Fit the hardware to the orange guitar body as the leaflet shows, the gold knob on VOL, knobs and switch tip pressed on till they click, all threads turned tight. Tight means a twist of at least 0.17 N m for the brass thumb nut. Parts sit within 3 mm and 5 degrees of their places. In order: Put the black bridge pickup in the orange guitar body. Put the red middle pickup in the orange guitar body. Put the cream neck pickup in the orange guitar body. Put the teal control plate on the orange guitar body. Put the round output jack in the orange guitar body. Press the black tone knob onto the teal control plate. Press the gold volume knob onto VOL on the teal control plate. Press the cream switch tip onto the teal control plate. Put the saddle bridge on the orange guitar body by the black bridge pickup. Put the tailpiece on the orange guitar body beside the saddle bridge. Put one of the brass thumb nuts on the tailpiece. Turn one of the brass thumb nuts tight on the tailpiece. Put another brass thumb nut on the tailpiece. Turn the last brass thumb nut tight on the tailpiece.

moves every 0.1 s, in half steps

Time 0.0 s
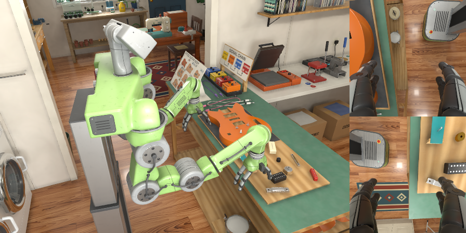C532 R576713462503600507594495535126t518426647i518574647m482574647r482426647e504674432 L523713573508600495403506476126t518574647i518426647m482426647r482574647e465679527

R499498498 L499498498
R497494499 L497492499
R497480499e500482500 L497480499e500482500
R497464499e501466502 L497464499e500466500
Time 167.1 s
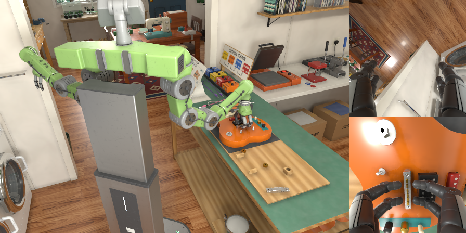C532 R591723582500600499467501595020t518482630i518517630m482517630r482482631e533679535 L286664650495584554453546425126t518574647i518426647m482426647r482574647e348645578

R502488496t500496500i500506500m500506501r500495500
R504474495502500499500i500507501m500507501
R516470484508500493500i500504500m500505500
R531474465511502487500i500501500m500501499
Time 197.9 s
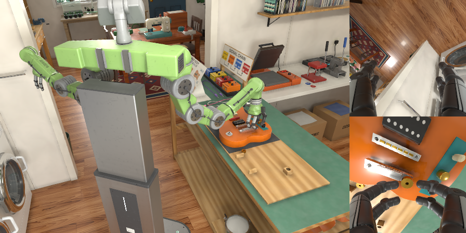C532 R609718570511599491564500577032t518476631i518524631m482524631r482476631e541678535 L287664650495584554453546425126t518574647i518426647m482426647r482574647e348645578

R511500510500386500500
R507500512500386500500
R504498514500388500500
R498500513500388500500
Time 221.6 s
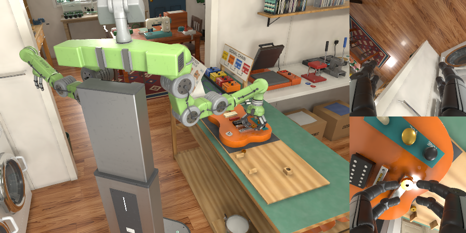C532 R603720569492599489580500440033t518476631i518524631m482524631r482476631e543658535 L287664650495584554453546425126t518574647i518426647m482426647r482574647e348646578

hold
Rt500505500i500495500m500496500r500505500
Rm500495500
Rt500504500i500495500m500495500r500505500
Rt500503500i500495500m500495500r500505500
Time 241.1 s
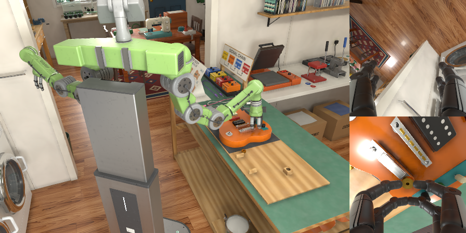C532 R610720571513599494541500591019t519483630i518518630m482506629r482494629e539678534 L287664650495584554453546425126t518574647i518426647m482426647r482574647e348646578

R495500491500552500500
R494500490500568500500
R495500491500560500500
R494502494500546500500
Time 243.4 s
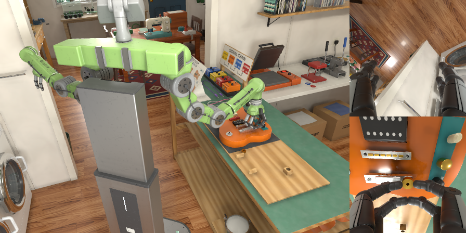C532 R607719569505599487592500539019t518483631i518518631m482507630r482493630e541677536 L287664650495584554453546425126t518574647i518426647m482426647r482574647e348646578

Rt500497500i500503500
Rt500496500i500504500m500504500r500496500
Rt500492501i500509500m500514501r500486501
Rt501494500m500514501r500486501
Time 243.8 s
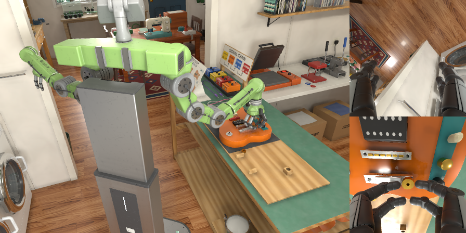C532 R607719569505599487592500539026t518479631i518521631m482511630r482489630e541677536 L287664650495584554453546425126t518574647i518426647m482426647r482574647e347646578

Rt501498500i500504500
Ri500499500m500505500r500495500
Ri500497500
Ri500497500
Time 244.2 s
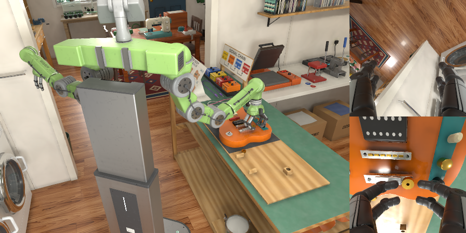C532 R607719569505599487592500539034t519476631i518526631m482524630r482476630e541677536 L287664650495584554453546425126t518574647i518426647m482426647r482574647e347646578

hold
hold
R501488497500502500500
R500478493502500499500
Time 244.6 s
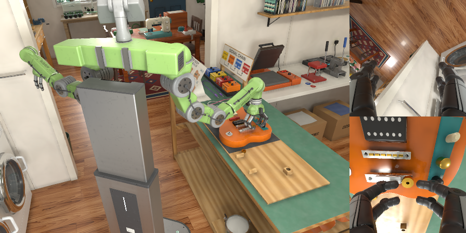C532 R607718569505599487592500538032t519476631i518524631m482524630r482476630e542676536 L287664650495584554453546425126t518574647i518426647m482426647r482574647e347646578

R495478484507490489500
R489482474512478481500
R489488469513462478500
R492492467507446477500
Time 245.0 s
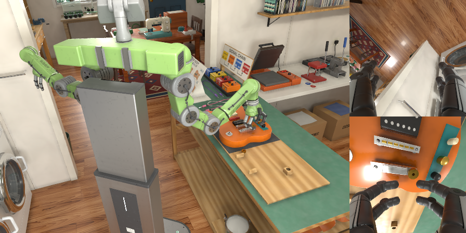C532 R605714564521598498581484557032t519476631i518524631m482524630r482476630e534682529 L286664650495584554453546425126t518574647i518426647m482426647r482574647e348646578

R497494472501438478500
R503496477496434481500
R506498483494434485500
R507498484489434486500
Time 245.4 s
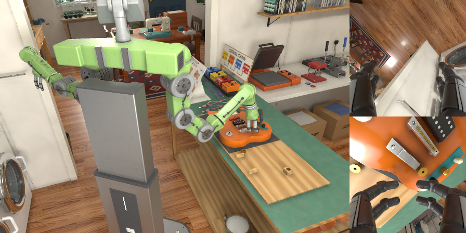C532 R606713560532595508547477586032t519476631i518524631m482524630r482476630e526688522 L286664650495584554453546425126t518574647i518426647m482426647r482574647e348646578

R507498484486434488500
R507498484482434490500
R506498487480434491500
R503500486482434492500
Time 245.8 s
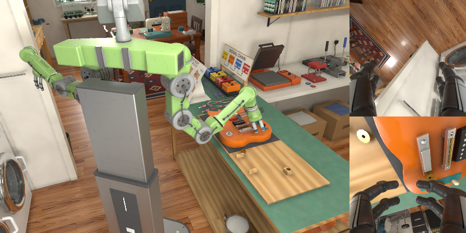C532 R607712558534593513491489599032t519476631i518524631m482524630r482476630e523688520 L286664650495584554453546425126t518574647i518426647m482426647r482574647e348646578

R501502486481434495500
R498502485479434496500
R493504484478434499500
R489506481479434501500
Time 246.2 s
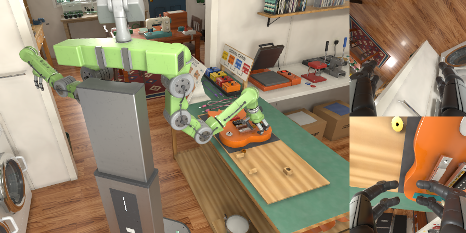C532 R606713555529594515444504583032t519476631i518524631m482524630r482476630e523687518 L287664650495584554453546425126t518574647i518426647m482426647r482574647e348646578

R484508477480432502500
R477510474482432506500
R468514470484434507500
R462518467485434509500
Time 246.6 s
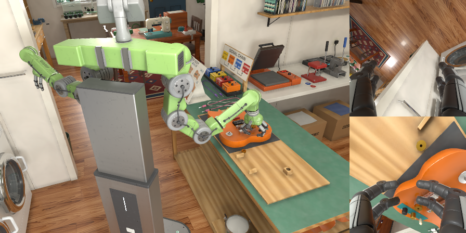C532 R601715550520597515414510549032t519476631i518524631m482524630r482476630e522685516 L287664650495584554453546425126t518574647i518426647m482426647r482574647e348646578

R455520464488432512500
R450526462489432513500
R447530466494436513500
R453532472496442512500
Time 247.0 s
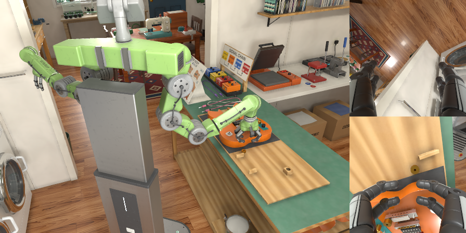C532 R588721542503599513400503496032t519476631i518524631m482524630r482476630e517684513 L286664650495584554453546425126t518574647i518426647m482426647r482574647e348646578

R467530480498454508500
R481526488500466504500
R490518492502478503500
R496514493501486502500
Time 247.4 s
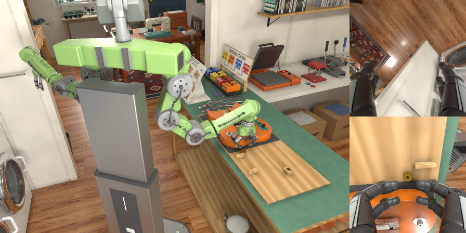C532 R584726540496599513404500473032t519476631i518524631m482524630r482476630e514683512 L286664650495584554453546425126t518574647i518426647m482426647r482574647e348646578

R500510496500492500500
R499506498500494500500
hold
R501502497
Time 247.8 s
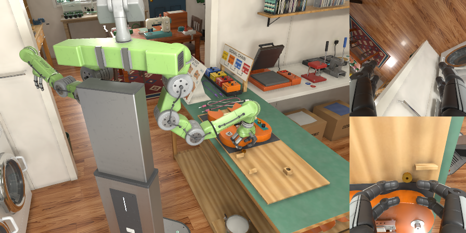C532 R583728540496599513405500469032t519476631i518524631m482524630r482476630e514684512 L286664650495584554453546425126t518574647i518426647m482426647r482574647e348646578

hold
hold
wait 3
R502516499e503516501
R503534501501498502500
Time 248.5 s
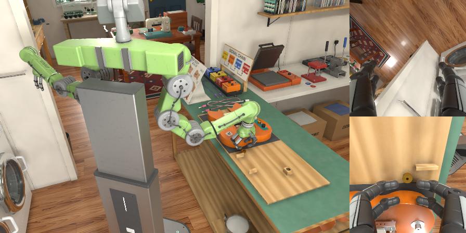C532 R583728540496599513405500469032t519476631i518524631m482524630r482476630e514685512 L286664650495584554453546425126t518574647i518426647m482426647r482574647e347646578

R502536499
R503528498
R503518498
R501506497502500499500
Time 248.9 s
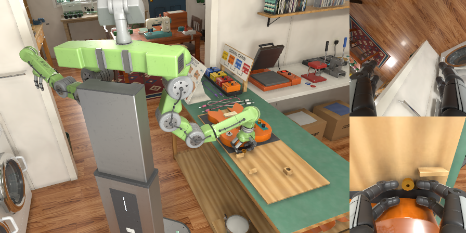C532 R584735540495599513405499468032t519476631i518524631m482524630r482476630e514688512 L287664650495584554453545425126t518574647i518426647m482426647r482574647e347647578

hold
hold
Rt500503500i500497500m500497500r500503500
Rt500505500i500495500m500495500r500505500
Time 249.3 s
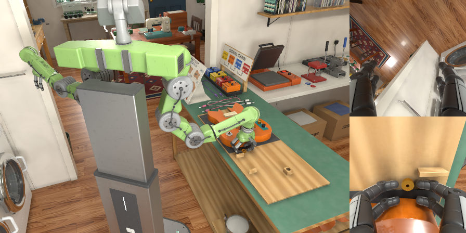C532 R583735540495599514405500468031t519477631i518523631m482524630r482476630e514688512 L286664650495584554453546425126t518574647i518426647m482426647r482574647e347647578

Ri500495500
Rt500503500i500495500m500495500r500505500
Rt500502500i500495500m500495500r500505500
Rt500503500i500499500m500495500r500505500
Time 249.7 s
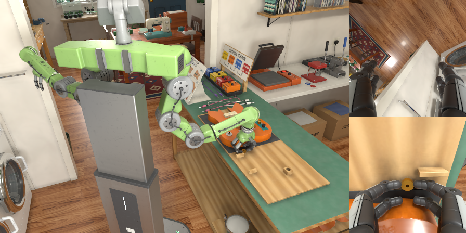C532 R584735540495599514405500468021t519481631i518518631m482518630r482482630e514688512 L286664650495584554453546425126t518574647i518426647m482426647r482574647e347647578

Rt500498499m500495500r500505500
Rm500495500r500505500
Ri500500499m500495500r500505500
Rt500499500m500495500r500505500
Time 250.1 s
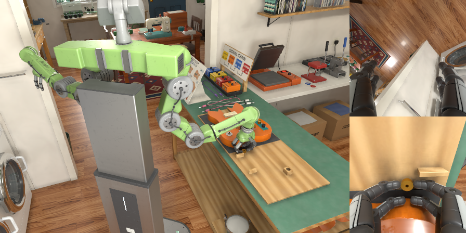C532 R583735540495599514405500468023t519479630i518518631m482512631r482488630e514688512 L286664650495584554453546425126t518574647i518426647m482426647r482574647e347647578

Rm500495500r500505500
Rm500495500r500505500
Rt500503500m500498500r500502500
Rt500508498i500492497m500493496r500507496
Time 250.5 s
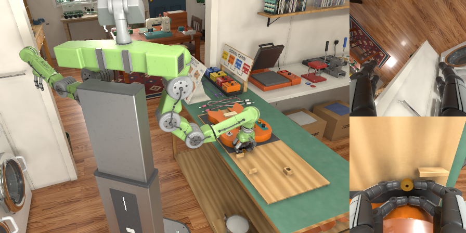C532 R584735540495599514405500468023t519480631i518518630m482507631r482493631e514688512 L286664650495584554453546425126t518574647i518426647m482426647r482574647e347647578

Rt500505500i500498500m500497500r500503500
Ri500498500m500497499r500502499
Rt500507497i500491496m500491495r500509495
Rt500511493i500484491m500485489r500515489
Rt500513492i500482489m500483487r500517487
